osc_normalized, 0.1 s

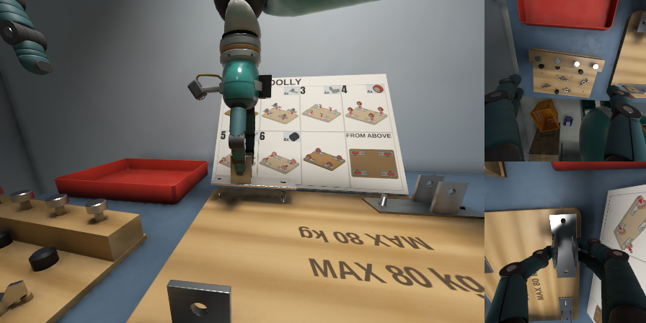R 457 47 84, 1 -1 -100, 100 2 1, 28, tips 0 -23 144, 12 22 146, -12 22 146. L 328 292 209, 0 0 -100, 0 -100 0, 126, tips 0 75 145, 12 -74 147, -12 -74 147. Base. Camera 190 12 154, 96 12 -25, 13 -99 0

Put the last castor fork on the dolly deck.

[-0.012, 0.002, -0.005, 0.000, 0.000, 0.000, 0.79, 0.000, 0.000, 0.000, 0.000, 0.000, 0.000, 0.000, 0.000, 0.000, 0.000, 0.000, 0.000, 0.000, 0.000, 0.000, -1.00, 0.000, 0.000, 0.000, 0.000, 0.000, 0.000, 0.000, 0.000, 0.000, 0.000, 0.000, 0.000]
